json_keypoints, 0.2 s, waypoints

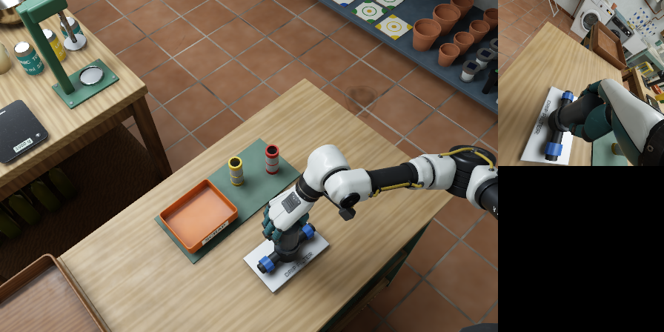R 445 -385 994, -1 0 -100, 86 51 -1, 46, tips 15 17 124, 21 78 125, 4 79 126, -13 71 122, -27 72 110. Base. Camera 472 69 2012, 6 -53 -84, -100 -3 -5
{"arm": {"points": [445.7, -384.2, 1114.5, 416.2, -401.5, 994.8, 473.0, -367.7, 994.2], "thumb": [15.4, 17.2, 124.4], "index": [21.1, 78.0, 125.4], "middle": [3.7, 78.6, 126.0], "ring": [-12.8, 70.6, 121.6], "little": [-27.3, 72.3, 109.6]}, "base": [0.0, 0.0, 0.000]}

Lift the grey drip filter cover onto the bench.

{"arm": {"points": [445.7, -387.1, 1117.9, 437.8, -412.4, 998.0, 452.3, -362.7, 997.8], "thumb": [14.8, 48.9, 115.5], "index": [20.4, 58.7, 121.4], "middle": [4.0, 65.0, 122.6], "ring": [-12.3, 68.1, 121.1], "little": [-27.3, 72.2, 109.6]}, "base": [-0.2, 0.0, -0.001]}
